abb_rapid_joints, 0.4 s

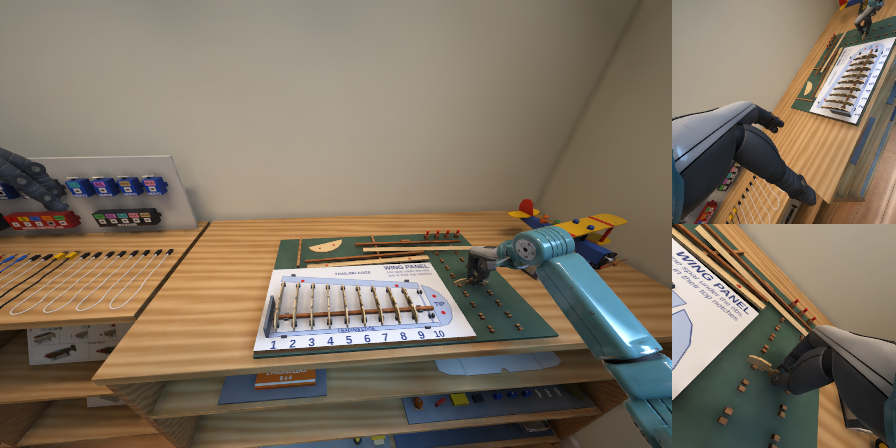R joints 13 49 20 102 41 -80 13, 479 -534 32, 0 0 -100, 95 -32 0, 0, tips 15 39 124, 17 53 126, 6 43 72. L joints 105 51 -43 98 95 -103 10, 478 257 368, 0 0 -100, -76 65 0, 96, tips 15 12 123, 21 -106 124, 4 -106 125. Torso joints 251. Base. Head -19 32. Camera 176 -29 488, 81 -27 -52, -32 -95 0
T_ROB_R: MoveAbsJ [13.1,49.2,20.0,102.2,41.2,-80.3,13.3], vmax, fine, tool0;
T_ROB_R: g_MoveTo 0.0;
T_ROB_R: Set_thumb [15.1,39.4,124.3];
T_ROB_R: Set_index [16.7,52.6,125.8];
T_ROB_R: Set_middle [6.4,43.5,71.6];
T_ROB_L: MoveAbsJ [104.8,51.3,-42.8,98.2,95.4,-103.2,9.7], vmax, fine, tool0;
T_ROB_L: g_MoveTo 96.0;
T_ROB_L: Set_thumb [15.2,12.0,123.1];
T_ROB_L: Set_index [21.2,-105.7,124.2];
T_ROB_L: Set_middle [4.1,-106.2,125.3];
Set_torso [251.2];
Set_base [0.0,0.0,0.0];
Set_head [-18.8,31.6];

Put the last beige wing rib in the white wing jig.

T_ROB_R: MoveAbsJ [13.7,51.9,21.8,105.2,49.5,-82.6,6.5], vmax, fine, tool0;
T_ROB_R: Set_thumb [15.9,48.1,121.3];
T_ROB_R: Set_index [18.5,42.6,122.1];
T_ROB_R: Set_middle [6.4,43.4,67.4];
Set_base [0.0,-0.2,0.0];
Set_head [-18.7,31.6];
